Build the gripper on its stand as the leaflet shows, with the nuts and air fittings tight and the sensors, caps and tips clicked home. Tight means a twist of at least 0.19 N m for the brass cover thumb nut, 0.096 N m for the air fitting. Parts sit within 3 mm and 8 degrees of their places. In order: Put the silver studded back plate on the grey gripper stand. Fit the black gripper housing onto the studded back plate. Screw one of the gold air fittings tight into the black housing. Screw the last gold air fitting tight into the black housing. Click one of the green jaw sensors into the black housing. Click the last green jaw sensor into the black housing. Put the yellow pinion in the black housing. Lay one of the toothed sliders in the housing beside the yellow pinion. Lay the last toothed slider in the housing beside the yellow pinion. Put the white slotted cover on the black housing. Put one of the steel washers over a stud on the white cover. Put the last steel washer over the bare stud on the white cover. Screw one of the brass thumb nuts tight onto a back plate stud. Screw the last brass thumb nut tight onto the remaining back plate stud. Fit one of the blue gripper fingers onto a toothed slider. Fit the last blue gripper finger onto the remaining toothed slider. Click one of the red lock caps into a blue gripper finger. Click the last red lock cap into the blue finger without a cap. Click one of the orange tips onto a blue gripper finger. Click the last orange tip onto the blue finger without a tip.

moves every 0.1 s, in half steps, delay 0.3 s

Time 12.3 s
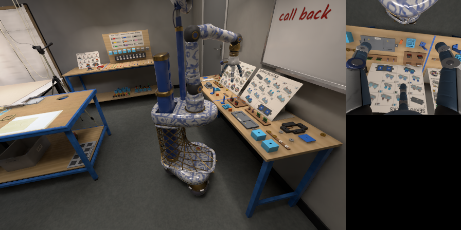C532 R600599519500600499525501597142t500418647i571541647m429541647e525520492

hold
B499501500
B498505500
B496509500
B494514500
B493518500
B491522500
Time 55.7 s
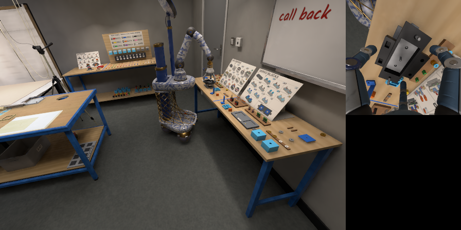C532 R593653664501600500599499517125t500430646i561535646m439535647e543527680

R518468515499460503500t500509500i492496500m507497499
R540500520500438500500t500512500i489494500m510495499
R555512520500428500500i489494500m511494500
R559512520500426500500t500506500i489494500m511493500
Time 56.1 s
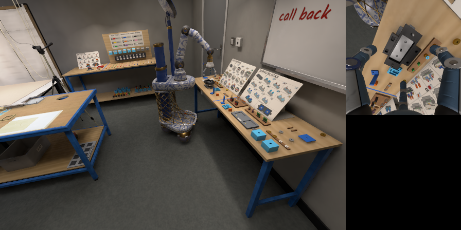C532 R593638665501600500597499523123t500430646i560535646m440535647e530523679

R558518518500426500500t500504500i489494500m512493500
R552526515499426498500t500505500i489494500m511493500e551522506
R542538514499426498500t500507500i490494500m511494500
R536546513499426498500t500508500i490494500m510494500
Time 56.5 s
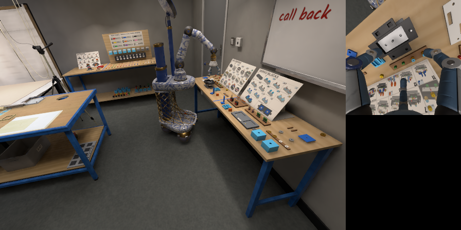C532 R603639669500600500573500568096t500442646i547528646m452528646e540526680

R532552511501428497500t500509500i490494500m510494500
R525552510501434497500t500512500i490494500m510494500
R517542508499450498500t500512500i490494500m510494500
R512528504499466498500t500512500i491495500m509495500
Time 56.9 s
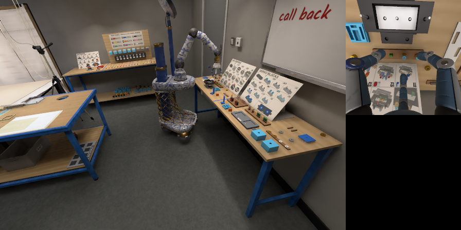C532 R613647672499600500525501597072t500450646i535521646m465520646e551531680

R506512501502482499500t500511500i496497500m504498500
R500504500502496499500t500511500i497498500m503498500
Rt500501500i498498500m502499500
Rt500503499i491495497m509495497
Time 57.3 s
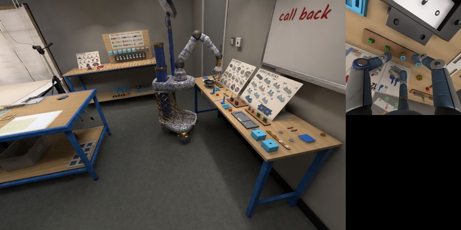C532 R618656674500600500485500599044t500464646i523514647m476513646e559536678

Rt500504500i499500500m501500500
Rt500504501
Rt500503501
Rt500502499i497498499m504498499
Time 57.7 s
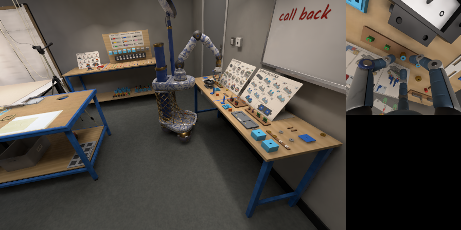C532 R618657674500600500483500599033t500471646i519511646m481511646e559536678

Rt500501500i501500501m499500501
Ri501500500
R500500500
R500510500500494500500
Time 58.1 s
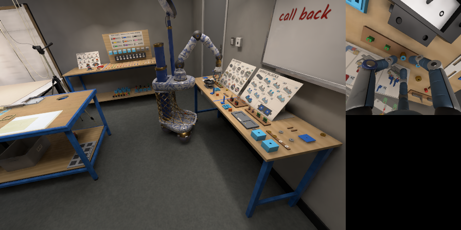C532 R618657674500600500483500599027t500477646i518511646m482511646e559536678

R500524500500488500500
R499534498500490500500
R501538497t500503500i498499501m503498500
R502532499t500505500i496498501m505497500
R500522500t500505500i496498500m505497500
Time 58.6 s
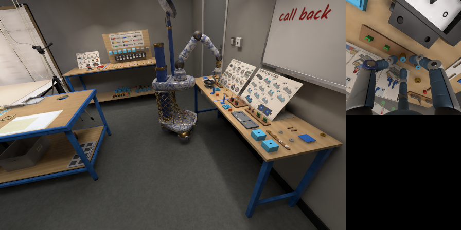C532 R618659674500600501479499598030t500476647i520511646m480511647e561538677

Rt500505500i495497500m505497500
R500502500t500505500i495497500m505497500
R500500500t500505500i495497500m505497500
Rt500505500i495497500m505497500
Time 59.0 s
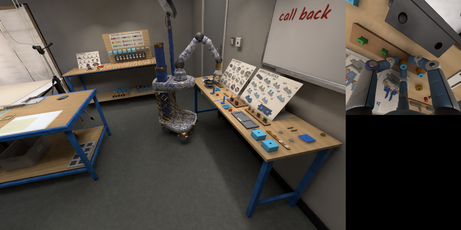C532 R618666674500600501477499597022t500481647i517510647m484509647e565541676

Rt500503499i496498498m504498498
Rt500506496i491495494m510495494
Rt500510494i486492491m514492491
Rt500511494i486492491m515492491
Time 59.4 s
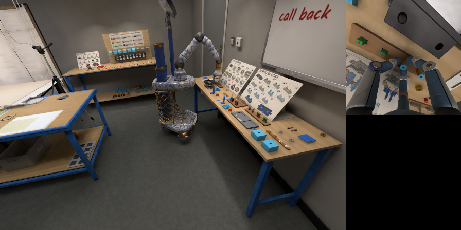C532 R618666674500600501477499597014t500485647i513507648m487507648e565541676

Rm514492492
Ri486493492
hold
hold
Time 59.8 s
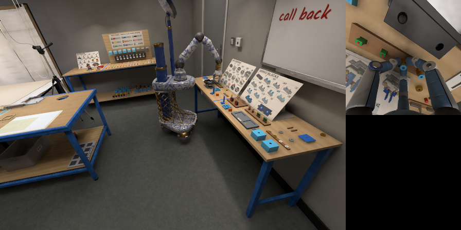C532 R618667674500600501477499597012t500486646i512507646m489506647e565541676

R500484500
R497466499500496500500
R490448492499480498500
R482438483498462501500
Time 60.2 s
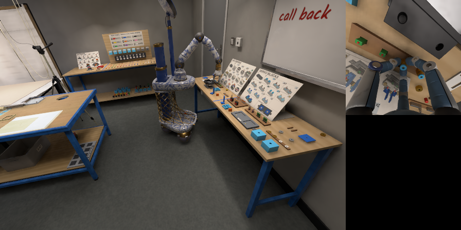C532 R618667674500600501477499597011t500486646i512507646m489506647e565541676

R471444471498440501500
R462454465498422501500
R459460460498414501500
R460464461499414503500
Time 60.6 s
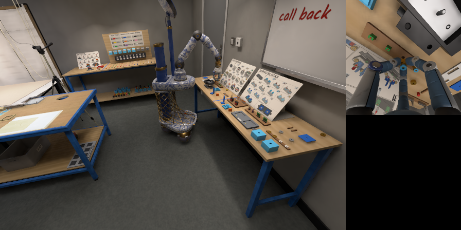C532 R616656672500600500463500593011t500486646i512507646m489506647e558535675

R466482467499420503500
R472502473499426503500
R481512481501446502500
R491514489500468500500e500506469
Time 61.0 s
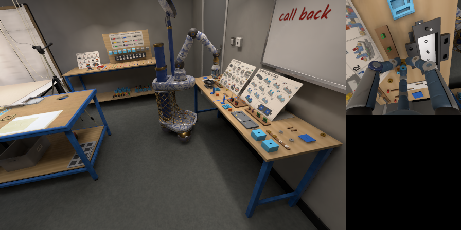C532 R607647664500600500416500554011t500486646i512507646m489506647e546529669

R497508495498484501500e499506472
hold
hold
R500500500
